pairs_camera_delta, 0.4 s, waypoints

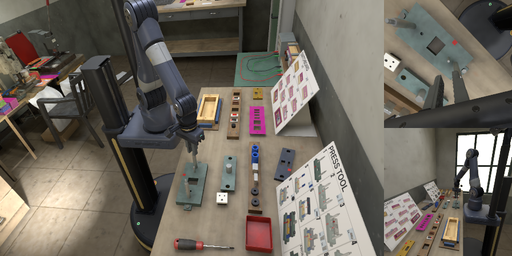R 2 93 991, 12 78 61, -75 -34 57, 18. Base. Camera 1680, -12 -77 -62

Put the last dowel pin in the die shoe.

position x=+62 y=-34 z=+3 rotation rx=+0.5 ry=+0.0 rz=+0.0 grip=+4
